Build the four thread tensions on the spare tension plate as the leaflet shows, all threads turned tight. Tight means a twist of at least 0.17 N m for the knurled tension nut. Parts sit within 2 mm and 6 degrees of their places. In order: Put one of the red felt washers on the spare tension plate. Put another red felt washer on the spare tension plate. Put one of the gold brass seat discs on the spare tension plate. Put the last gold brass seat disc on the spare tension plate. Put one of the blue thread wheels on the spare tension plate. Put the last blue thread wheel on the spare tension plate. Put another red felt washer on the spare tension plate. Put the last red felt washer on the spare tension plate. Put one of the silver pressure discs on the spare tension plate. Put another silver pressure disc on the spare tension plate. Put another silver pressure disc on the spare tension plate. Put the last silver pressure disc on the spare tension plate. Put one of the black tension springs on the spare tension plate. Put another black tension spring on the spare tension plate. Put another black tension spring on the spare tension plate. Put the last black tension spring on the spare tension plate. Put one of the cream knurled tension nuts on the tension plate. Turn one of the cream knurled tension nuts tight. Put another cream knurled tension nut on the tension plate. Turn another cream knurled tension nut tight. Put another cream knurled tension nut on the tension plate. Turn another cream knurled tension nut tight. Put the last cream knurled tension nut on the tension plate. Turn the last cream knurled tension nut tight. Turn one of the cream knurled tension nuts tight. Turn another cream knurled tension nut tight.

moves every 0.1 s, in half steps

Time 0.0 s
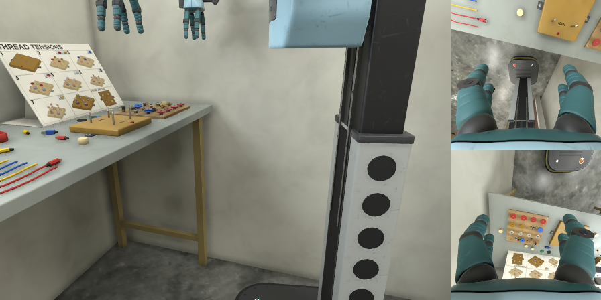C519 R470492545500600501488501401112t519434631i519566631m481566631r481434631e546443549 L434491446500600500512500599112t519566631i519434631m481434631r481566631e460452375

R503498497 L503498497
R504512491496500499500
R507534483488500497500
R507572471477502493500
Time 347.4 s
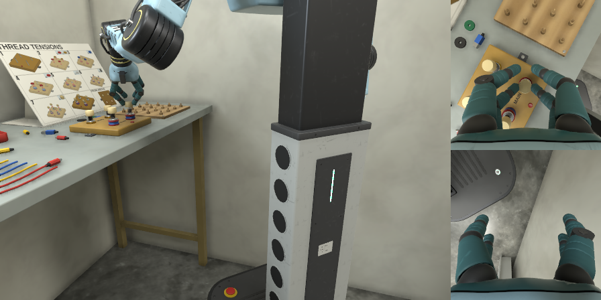C519 R586641507492598521501479598112t519434631i519566631m481566631r481434631e594512486 L418541497496588547600501505015t519516631i519485631m481482632r481516631e461499404

L512502509449632504500m500528487
L515502506451634515500
L516504502456634525500m500529487
L517504496463634535500m500529486
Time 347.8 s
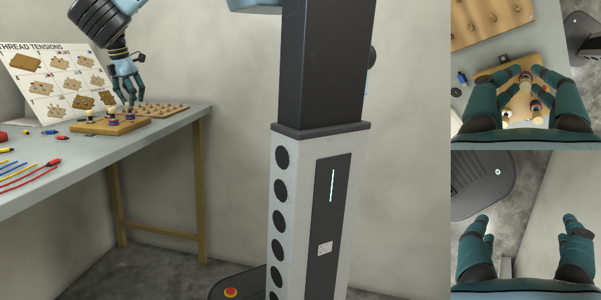C519 R586641507492598520501480598112t519434631i519566631m481566631r481434631e594512486 L421542497512598514572501431015t519516631i519485631m481482632r481517631e435488414

L516504491470634538500m500529486
L514504486484634530500m500529486r500475488
L508500484494634515500
L504500480499634504500r500474488
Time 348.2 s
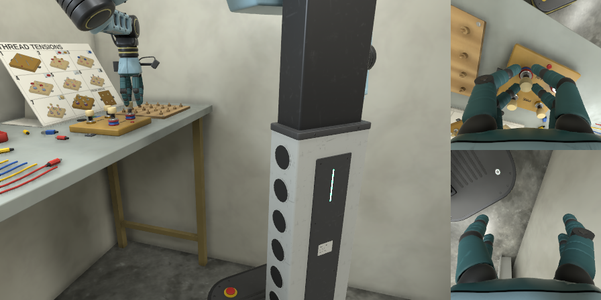C519 R586641507492598520501480598112t519434631i519566631m481566631r481434631e594512486 L422543494500600500499500400015t519516631i519485631m481483631r481517631e425480419

L499500480500632500500m500529485
L497498481500632500500
L492498482500632500500r500473487
L489498485500632500500
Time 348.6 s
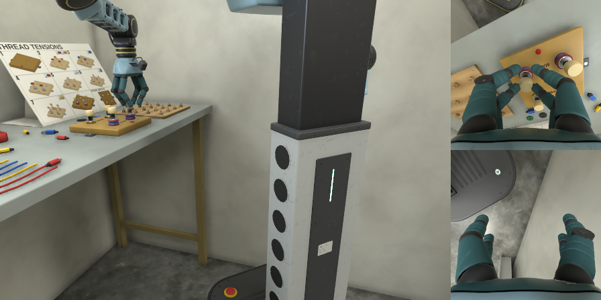C519 R586641507492598520501480598112t519434631i519566631m481566631r481434631e594512486 L421543492500600500427500432015t519516631i519485631m481483631r481517631e421470417

L485498488500632500500
L484498492500634500500m500530485r500472487
L483498495500634500500
L481500499500634500500m500530484r500472486
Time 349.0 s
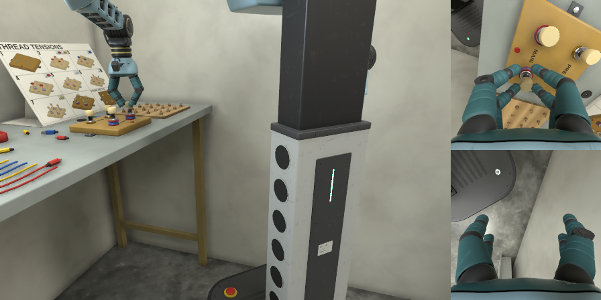C519 R586641507492598520501480598112t519434631i519566631m481566631r481434631e594512486 L418543490501600500400501507015t519516631i519485631m481483631r481517632e418464418

L481500503500632500500
L483498506501632503500r500471486
L485498511501632503500
L486500514502632501500m500531484
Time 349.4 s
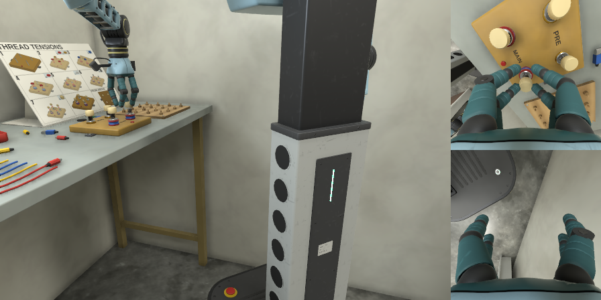C519 R586641507492598520501480598112t519434631i519566631m481566631r481434631e594512486 L415543492500600500436500577015t519516631i519485631m481483631r481517631e417463419

L490500515500626500500
L493498512500588500500m500531483r500470485
hold
hold
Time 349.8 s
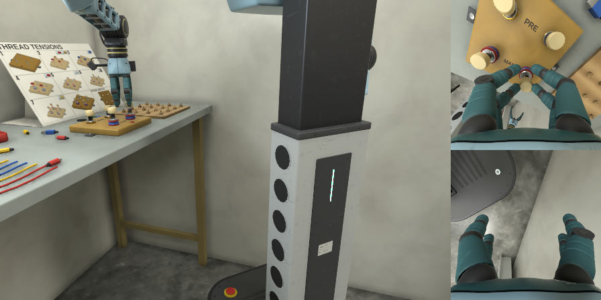C519 R586641507492598520501480598112t519434631i519566631m481566631r481434631e594512486 L414543494501600499479501598015t519516631i519485631m481483631r481517631e417465421

L498500499502502501500
Lr500469485
Lr500469484
Lm500532482
Lt500506500i500494500m500526484r500474486
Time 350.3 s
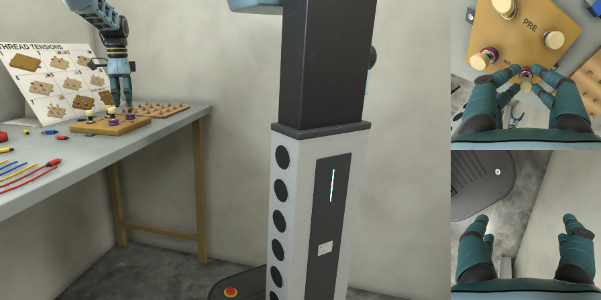C519 R586641507492598520501480598112t519434631i519566631m481566631r481434631e594512486 L414543494501600500480500598015t519516631i519485631m481483631r481517631e417464421

L500500500499496502500t500511500i500489500m500521487r500479488
L500502500499490502500t500509500m500519487r500481488
L501500498500476500500m500518489r500482489
L504498495500458500500m500516490r500484491
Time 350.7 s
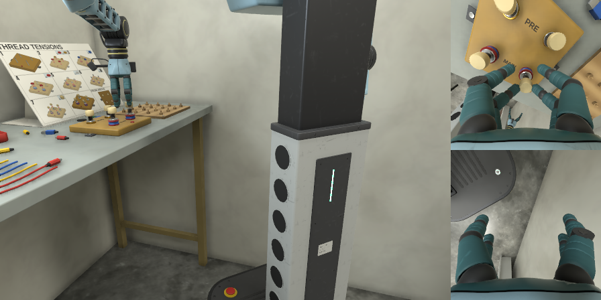C519 R586641507492598520501480598112t519434631i519566631m481566631r481434631e594512486 L414543493500600500475500597034t519525631i519475631m481483629r481517629e417465421

L507496492500424500500m500515492r500486493
L513496490500390500500m500514493r500487494e504502489
L518496492500366500500m500512495r500489495
L520496497500358500500m500511496r500490496
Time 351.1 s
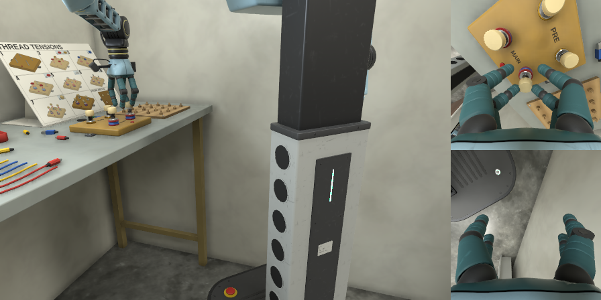C519 R586641507492598520501480598112t519434631i519566631m481566631r481434631e594512486 L416543492500600500426500567036t519526631i519474631m481482628r481517628e418465419

L520496504500356500500m500510497r500492497
L518498509500356500500m500508498r500494498
L513498511500356500500m500506498r500495499
L508498512500356500500m500503500r500498500e517540500
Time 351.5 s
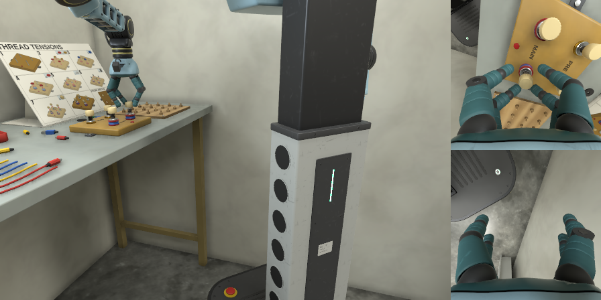C519 R586641507492598520501480598112t519434631i519566631m481566631r481434631e594512486 L418543493500600500401500486036t519526631i519474631m481485628r481515628e419469419

L503498510500358500500m500500501r500501501e519542501
L500500506500358500500m500496502r500504501e521544502
L496500505500358500500m500490503r500509503
L495500502500356500500m500489503r500510503
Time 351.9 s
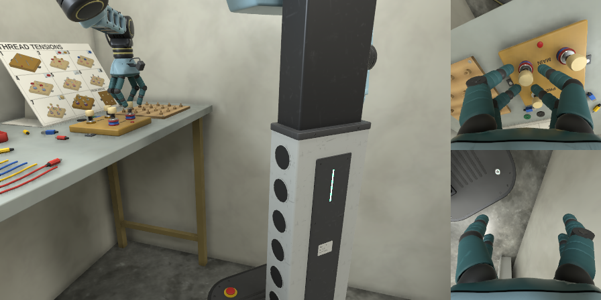C519 R586641507492598520501480598112t519434631i519566631m481566631r481434631e594512486 L418543494501600500447500415036t519526631i519474631m481483629r481518629e423476419

L494498500499356502500r500508502
L493498495499356502500m500495501
L495498491499358502500
L497500486500358500500e540544492
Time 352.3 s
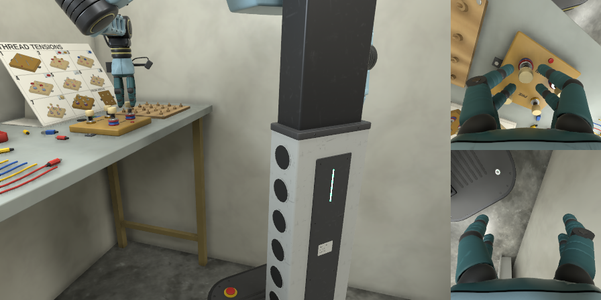C519 R586641507492598520501480598112t519434631i519566631m481566631r481434631e594512486 L417543494500600500531500405036t519526631i519474631m481475631r481525631e427483419

L502500484500358500500
L507500483499356502500
L513500484499356502500
L516498487499356502500
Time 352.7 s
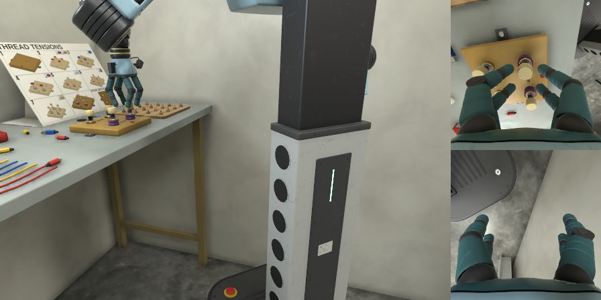C519 R586641507492598520501480598112t519434631i519566631m481566631r481434631e593512486 L417543491501600500593499463036t519526631i519474631m481474631r481526631e436491417

L519498490499358502500
L522498498499358502500
L524500505499358502500
L522500511500358500500
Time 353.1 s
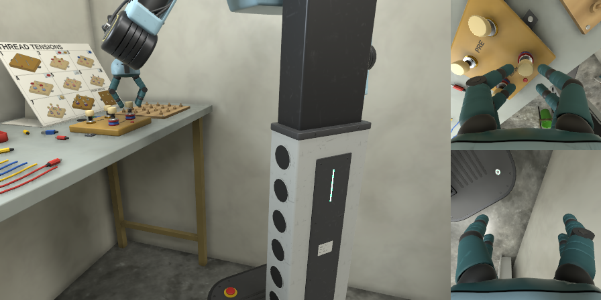C519 R586641507492598520501480598112t519434631i519566631m481566631r481434631e593512486 L420543490500600500588500547036t519526631i519474631m481474631r481526631e447501420

L519500516500358500500
L514498519500356500500e567542559
L510498523497356501500e564534566
L504498523497358501500e562528572
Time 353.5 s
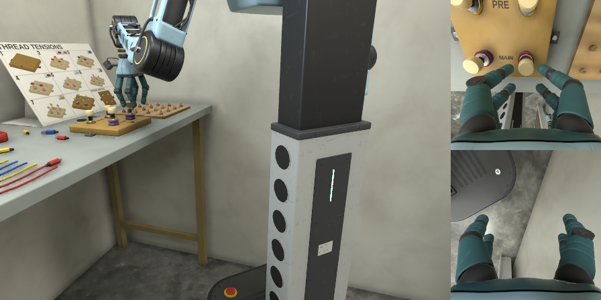C519 R586641507492598520501480598112t519434631i519566631m481566631r481434631e594512486 L423543493501600501520499598036t519526631i519474631m481474631r481526631e460509430

L499500525499358502500e578524591
L494500521499366502500e597518614
L499500514499406502500e578508595
L502498507497452501500
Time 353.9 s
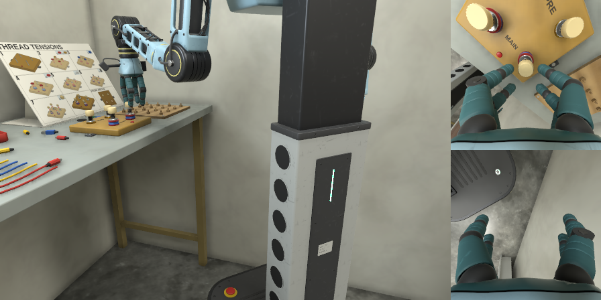C519 R586641507492598520501480598112t519434631i519566631m481566631r481434631e594512486 L422543497501600501444500583036t519526631i519474631m481474631r481526631e474512447

hold
hold
hold
L500500500500504500500t500494500i500506500m500506500r500494500
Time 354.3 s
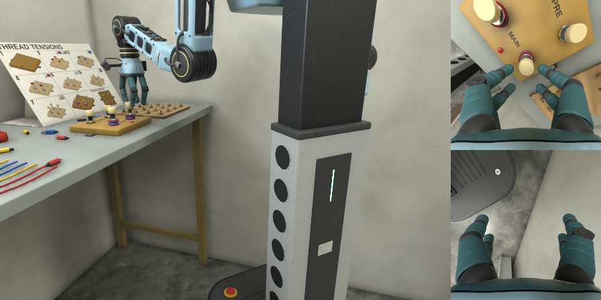C519 R586641507492598520501480598112t519434631i519566631m481566631r481434631e594512486 L422543497500600500439500579036t519526631i519474631m481474631r481526631e476512449

Lt500497500i500502500m500502500r500498500e508498507
L503500499502506501500t500495498i500508498m500508498r500492498
L501498498502506501500t500495500i500505500m500505500r500495500
L501498496500510500500
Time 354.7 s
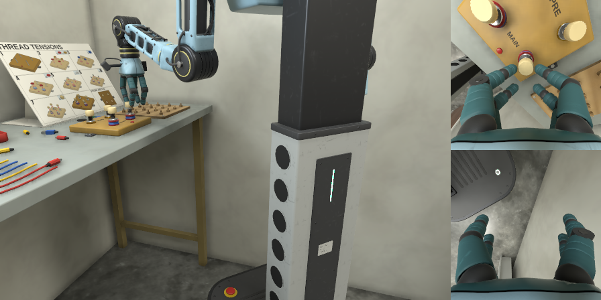C519 R586641507492598520501480598112t519434631i519566631m481566631r481434631e593512486 L422543497500600500441500581024t519520630i519480630m481481630r481519630e477512450

L502498494500520500500i500503501m500503501r500497501
L506500490500558500500t500502500i500498500m500504500r500496500
L507500483500598500500t500496499i500504499m500504499r500496499
L504500478500626500500t500492498i500510497m500508497r500492497e450498426
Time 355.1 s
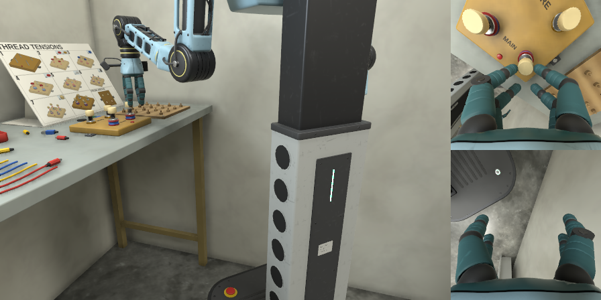C519 R586641507492598520501480598112t519434631i519566631m481566631r481434631e593512486 L423543496500600500468500595023t519519631i519480631m481485631r481516631e474512445

L501500477500636500500t500488496i500517494m500514494r500487494e439492420
L497500475500638500500i500517494r500488495e434486422
L492498477501638498500t500489496i500518493m500509496r500491496e432478428
L487498480501640498500r500494498
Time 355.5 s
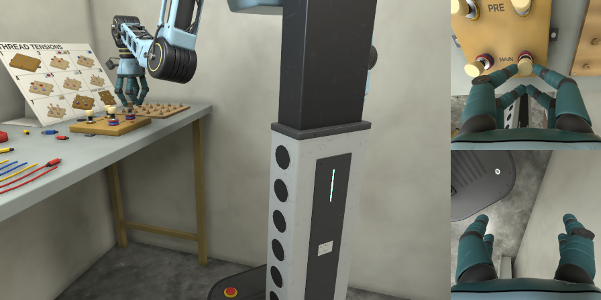C519 R586641507492598520501480598112t519434631i519566631m481566631r481434631e594512486 L423543492499600500548501588019t519517631i519482631m481494627r481506627e463510432

L483500483501640498500r500495498
L481500488501640498500m500505498
L479498494501638498500
L477498498501638498500
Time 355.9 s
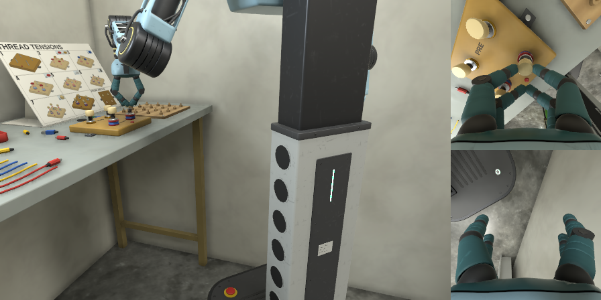C519 R586641507492598520501480598112t519434631i519566631m481566631r481434631e594512486 L419543490500600500598500521019t519517631i519482631m481494627r481506627e451503422

L478498502500638500500
L480500507500638500500
L482498512500638500500
L484498518501638498500
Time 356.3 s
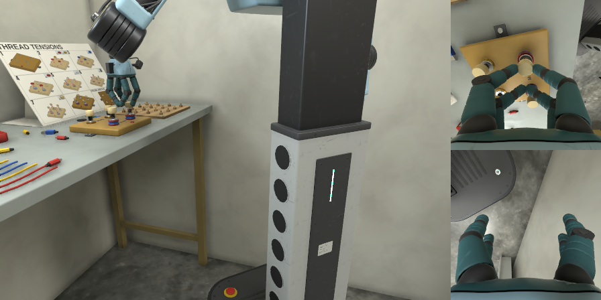C519 R586641507492598520501480598112t519434631i519566631m481566631r481434631e594512486 L415543490499600499581500441019t519517631i519482631m481494627r481506627e439494418

L488498519501638498500
L493498523501638498500
L499498523500638500500
L503498525500638500500
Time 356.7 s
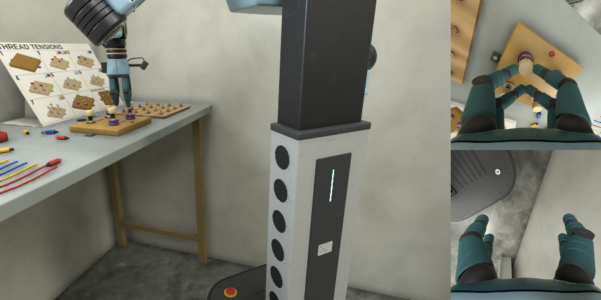C519 R586641507492598520501480598112t519434631i519566631m481566631r481434631e594512486 L413543494500600499510499400019t519517631i519482631m481494627r481506627e430486420

L508498523501638498500
L513498520501640498500
L519500518501640498500
L522500515500638500500
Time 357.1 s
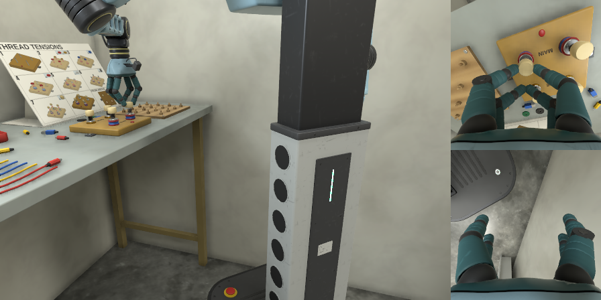C519 R586641507492598520501480598112t519434631i519566631m481566631r481434631e594512486 L415543498500600499431500427019t519517631i519483631m481494627r481506627e424480423

L523498511500638500500
L526498506501638498500
L527498502501638498500
L526498495501638498500
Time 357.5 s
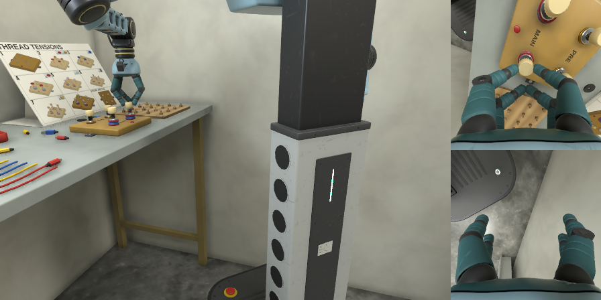C519 R586641507492598520501480598112t519434631i519566631m481566631r481434631e594512486 L418543499500600499400500503019t519517631i519483631m481494627r481506627e421476424

L525498491500638500500
L522498487500638500500
L519498484500638500500
L516498481501638498500
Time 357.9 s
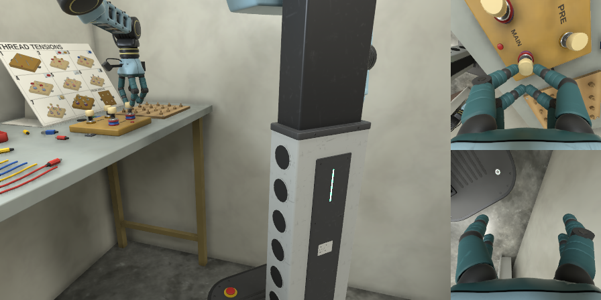C519 R586641507492598520501480598112t519434631i519566631m481566631r481434631e594512486 L422543498500600500436500577019t519517631i519482631m481494627r481506627e419471424

L511498478501632498500
L507500483500592500500
L504498491500546500500
L501498496500514500500
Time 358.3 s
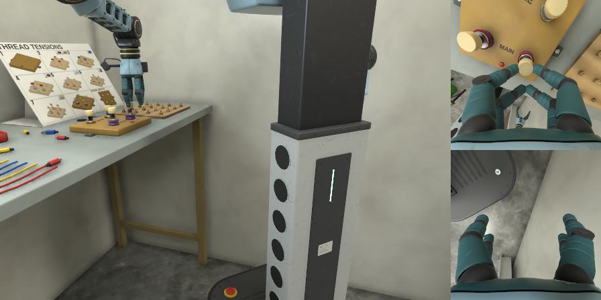C519 R586641507492598520501480598112t519434631i519566631m481566631r481434631e594512486 L423543495500600500491500600019t519517631i519482631m481494627r481506627e417466422

Lt499490497i500514495m500503499r500497499
Lt499493498i500509498m500498501r500502501
Lt500496499i500505499
L502500501500496500500t500498499i500502499m500499500r500501500
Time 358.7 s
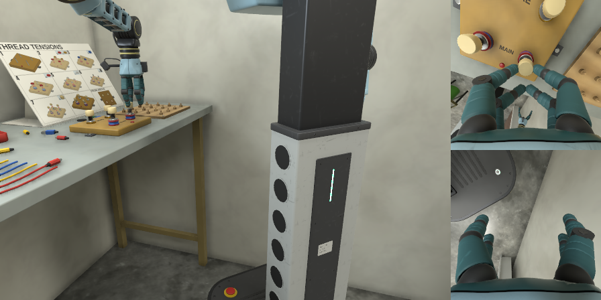C519 R586641507492598520501480598112t519434631i519566631m481566631r481434631e594512486 L423543495500600500492500600020t518518631i519482631m481492628r481508628e417466422

L501500503500484500500t501501499i500500499
L499500508500444500500t500503500i500498500m500498500r500502500e507522503
L497498514500400500500t500505500i500496500m500496500r500504500e511532504
L493500517500368500500t500507501i500493500m500488502r500512502
